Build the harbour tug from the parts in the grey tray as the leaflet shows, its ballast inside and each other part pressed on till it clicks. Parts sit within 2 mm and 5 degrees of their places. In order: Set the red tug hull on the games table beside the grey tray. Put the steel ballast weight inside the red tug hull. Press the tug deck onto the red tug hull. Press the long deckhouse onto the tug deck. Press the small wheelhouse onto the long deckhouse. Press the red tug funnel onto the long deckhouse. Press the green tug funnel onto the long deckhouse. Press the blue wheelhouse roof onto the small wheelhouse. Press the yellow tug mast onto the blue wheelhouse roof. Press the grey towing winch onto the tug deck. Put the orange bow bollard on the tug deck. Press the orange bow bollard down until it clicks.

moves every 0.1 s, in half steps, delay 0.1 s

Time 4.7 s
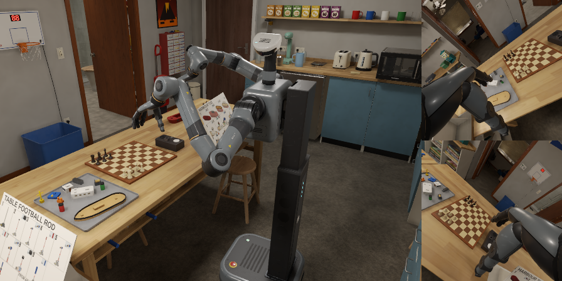C524 R460623654501600500409501541096t517487622i529606623m506607625r487540567e528588719 L438626559499600500591501458096t517513622i529394623m506393625r482393621e510645513

B500500568
R501498498 B500500571
L503500499 B500500574
B500500577
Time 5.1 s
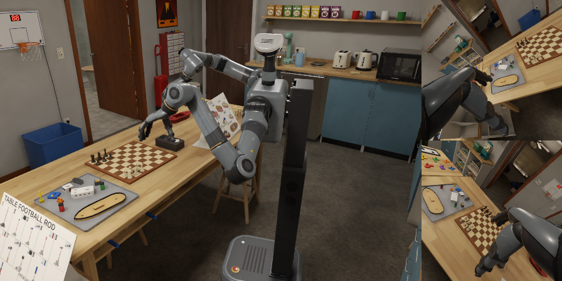C524 R454623627501600500402501521096t517487622i529606623m506607625r487540567e507588706 L453626530499600500598501478096t517513622i529394623m506393625r482393621e534645501

B500500579
B500500581
B500500583
B500500584
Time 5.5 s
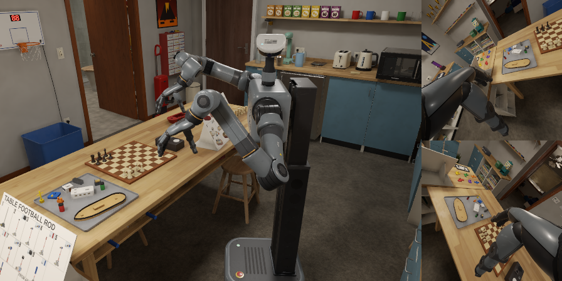C524 R455623597501600501400501497096t517487622i529606623m506607625r487540567e487588686 L478626502499600500600501503096t517513622i529394623m506393625r482393621e563645493

B500500586
B500500586
R502500501 B500500587
B500500587
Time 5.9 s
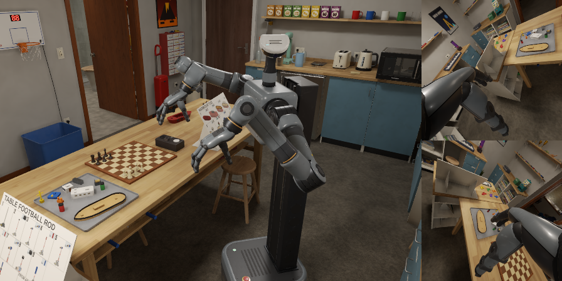C524 R464623565500600501404501471096t517487622i529606623m506607625r487540567e473588660 L510626480499600500596501528096t517513622i529394623m506393625r482393621e595645493

B500500588
B500500586
B500500586
B500500585
